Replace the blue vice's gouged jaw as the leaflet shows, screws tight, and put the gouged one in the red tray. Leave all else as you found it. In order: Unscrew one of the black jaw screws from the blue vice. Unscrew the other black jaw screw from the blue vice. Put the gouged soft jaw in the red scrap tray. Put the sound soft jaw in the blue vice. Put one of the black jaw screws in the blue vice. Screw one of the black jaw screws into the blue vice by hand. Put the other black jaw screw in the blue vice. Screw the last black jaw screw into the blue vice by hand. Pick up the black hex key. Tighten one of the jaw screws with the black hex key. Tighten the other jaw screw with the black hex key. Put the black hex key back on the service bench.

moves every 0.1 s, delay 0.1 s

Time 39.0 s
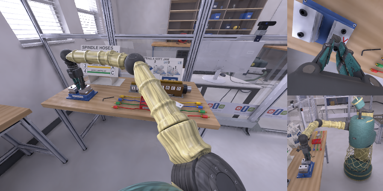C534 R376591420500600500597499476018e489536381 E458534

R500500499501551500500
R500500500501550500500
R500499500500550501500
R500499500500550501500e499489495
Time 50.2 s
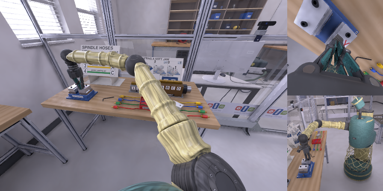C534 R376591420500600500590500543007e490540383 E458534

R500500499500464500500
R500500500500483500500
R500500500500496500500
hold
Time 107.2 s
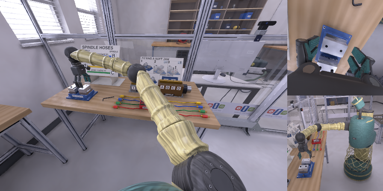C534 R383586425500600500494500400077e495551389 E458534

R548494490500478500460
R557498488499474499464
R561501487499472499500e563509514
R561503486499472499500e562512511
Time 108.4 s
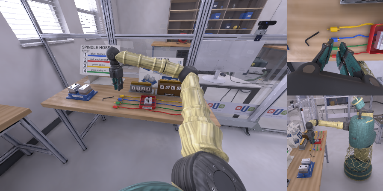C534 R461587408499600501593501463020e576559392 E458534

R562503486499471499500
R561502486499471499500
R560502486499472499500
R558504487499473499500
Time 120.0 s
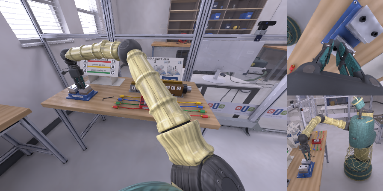C534 R376591421500600500457500590018e486522373 E458534

R500500499500448500500
R500500500500447500500
R500500500500448500500
R500500499500449500500
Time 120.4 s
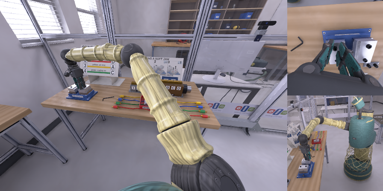C534 R376591420500600500405500531018e487526376 E458534

R500500499500449500500
R500500500500450500500
R500499500500450500500
R500500500499449500500
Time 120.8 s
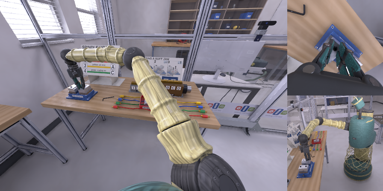C534 R376591420500600500410500456018e489530379 E458534

R499500499499450500500
R499500500500450500500
R500500499500450500500
R500500499500449500500
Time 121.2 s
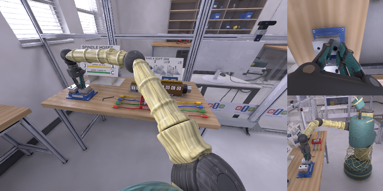C534 R376591420500600500467500405018e489535381 E458534

R500499500500450500500
R500499500500450500500e501512505
R500500500500450500500
R500501500500450500500
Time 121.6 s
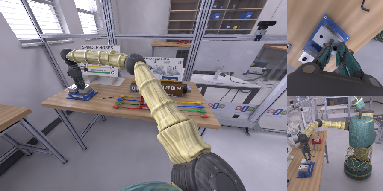C534 R376590421500600500543500410018e490539383 E458534

R500500499500450500500
R500499499500450500500
R500500500500450500500
R500500500500450500500
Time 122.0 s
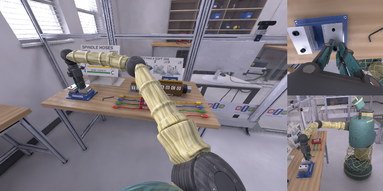C534 R376591421500600500594500465018e490542384 E458534

R500499499500449499500
R500499499500449499500
R499500500500450500500
R500500500500452500500
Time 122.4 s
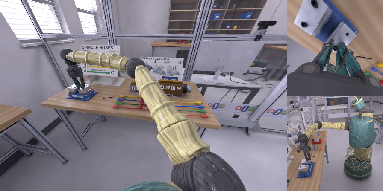C534 R376590421500600500591500541018e490544385 E458534

R500499499500457500482
R500499499500487500500
R500500500500522500500
R500500500500542500500e499490497
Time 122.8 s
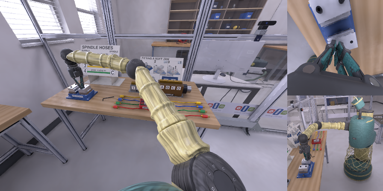C534 R376590420500600500581500558007e490544385 E458534

R500500500500549500500
R500500500500551500500
R500500500500550500500
R500500500500550500500
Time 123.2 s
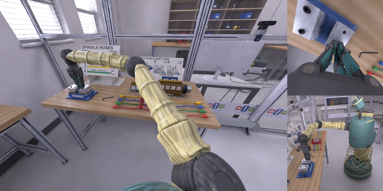C534 R376590421500600500599500486007e490541384 E458534

R500500500500550500500
R500500500500550500500
R500500500500550499500
R500500500501551499500
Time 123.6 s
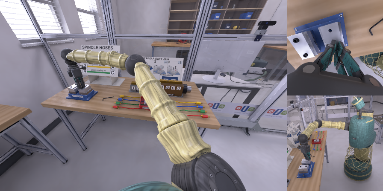C534 R376590421500600499560499420007e489538382 E458534

R500500500501550500500
R500500500500550500500
R500500500500550500500
R500500500501550500500
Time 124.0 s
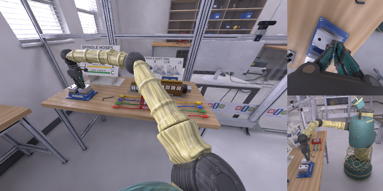C534 R376590421500600499487499401007e489535381 E458534

R500500500501550500500
R500500500500551500500
R500500500500551500500
R500500500500550500500
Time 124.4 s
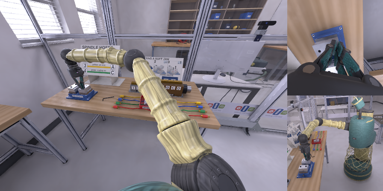C534 R376590421500600500421499438007e489531379 E458534

R500500500500550500500
R500500500500550499500
R500500500500550499500
R500500500501550500500
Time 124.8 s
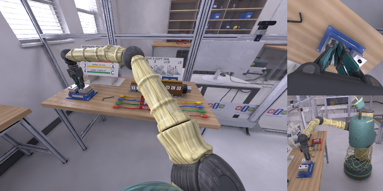C534 R376590421500600499401500511007e488527377 E458534

R500500500501551500500
R500500500500552500500
R500500500500553500500
R500500500500553499500
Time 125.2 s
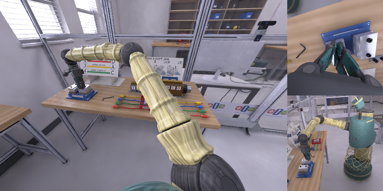C534 R376591420499600500439500579007e487523374 E458534

R500500500500550499500e493487489
R500500500501545500500
R500500500501530500500
R500500500500512499500
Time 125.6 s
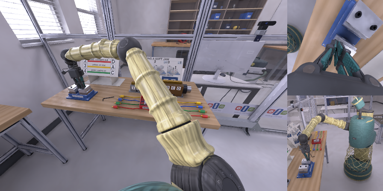C534 R376591420500600500498500600007e485518371 E458534

hold
R500500500500500500500
R500500500500499500511
R500500500500486500500
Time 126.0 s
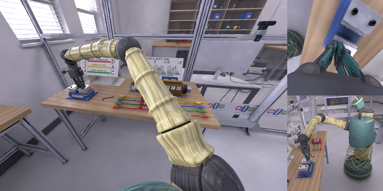C534 R376591420500600500501500600008e484518370 E458534

R500500500500469500500
R500501500500456500500
R500500499500450500500
R500500499500448500500
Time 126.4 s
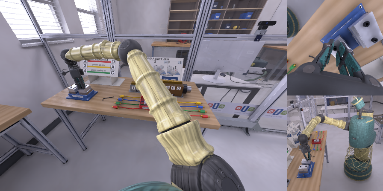C534 R376591420500600500443500582018e486522373 E458534

R500499500500448500500
R500500500500448500500
R499500499500448500500
R500499499500450500500
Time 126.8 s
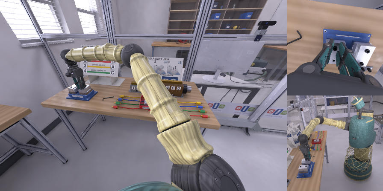C534 R376591420500600500401500516018e488527377 E458534

R500500500500450500500
R500500500500450500500
R500500499499450500500
R500500499499450500500
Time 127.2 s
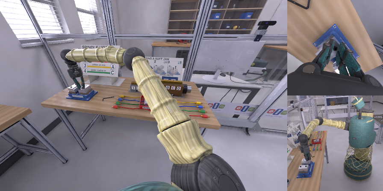C534 R376591420500600500418500442018e489531379 E458534

R499500500500450500500
R500499500500450500500
R500500499500450500500
R500500499500449500500
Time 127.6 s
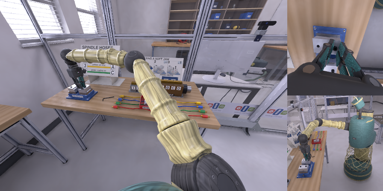C534 R376591420500600500482500402018e489535381 E458534

R500500500500450500500e501511505
R500499500500450500500
R500500500500450500500
R499499499500450500500
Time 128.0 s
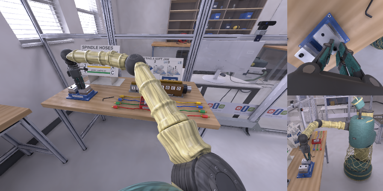C534 R376591421500600500557500418018e490539383 E458534

R499500499500450500500
R500500500500449500500
R500500500500449500500
R500499499500450500500
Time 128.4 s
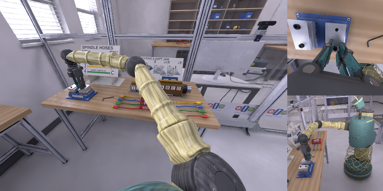C534 R376591420500600500598500481018e490542384 E458534

R500500499500450499500
R500500500500450499500
R500500500500452500500
R500500500500455500482
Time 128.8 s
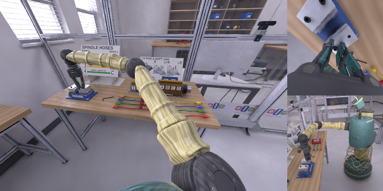C534 R376591420500600500584500554018e490544385 E458534

R500499499500479500500
R499499499500516500500
R500500499500539500500e500492497
R500500499500548500500
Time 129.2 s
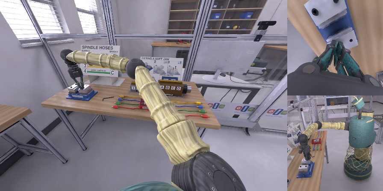C534 R376591420500600500589500546005e490543384 E458534

R500500499501550500500
R500500499500550500500
R500500500500550500500
R500500499500551500500
